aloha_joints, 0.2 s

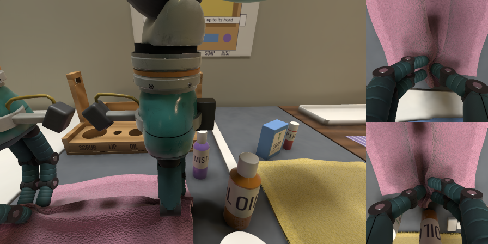R joints 101 40 -87 120 80 -78 108, 349 -22 813, 1 0 -100, 100 -10 0, 3, tips 0 -10 144, 12 9 146, -12 12 145. L joints 87 64 -77 130 -103 81 -99, 365 158 814, 1 1 -100, -100 8 -1, 3, tips 0 14 144, 12 -6 145, -12 -6 146. Torso joints 430. Base. Head -9 26. Camera 194 -14 996, 89 -14 -43, -15 -99 0
[1.521, 1.120, -1.351, 2.261, -1.801, 1.409, -1.726, 0.02, 0.000, 0.014, 0.144, 0.012, -0.006, 0.145, -0.012, -0.006, 0.146, 1.760, 0.702, -1.512, 2.096, 1.388, -1.360, 1.888, 0.02, 0.000, -0.010, 0.144, 0.012, 0.009, 0.146, -0.012, 0.012, 0.145, 0.430, 0.000, 0.000, 0.000, -0.151, 0.450]

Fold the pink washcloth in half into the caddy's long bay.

[1.568, 1.139, -1.312, 2.269, -1.725, 1.443, -1.736, 0.00, 0.000, 0.005, 0.141, 0.012, 0.000, 0.142, -0.012, 0.002, 0.142, 1.800, 0.726, -1.469, 2.109, 1.454, -1.391, 1.875, 0.00, 0.000, -0.001, 0.140, 0.012, 0.000, 0.143, -0.012, 0.008, 0.143, 0.430, 0.000, 0.000, 0.000, -0.148, 0.450]
